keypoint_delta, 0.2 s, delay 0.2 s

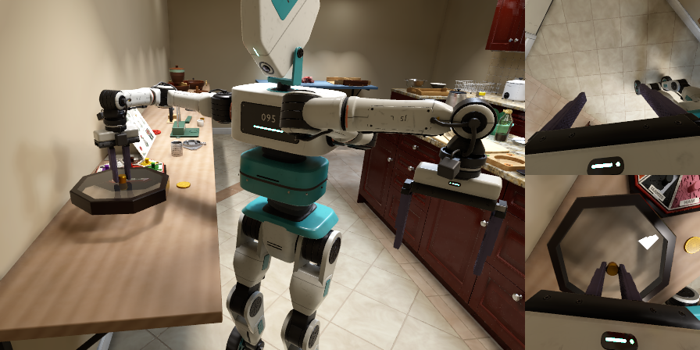R -460 454 1071, 0 100 0, 74 0 67, 29. L 345 366 547, 0 100 0, -84 0 55, 128. Base. Camera 587, 1 37 93, 100 -4 0

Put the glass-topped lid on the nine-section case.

R479484570509499505493499494 L500500500 B500500500
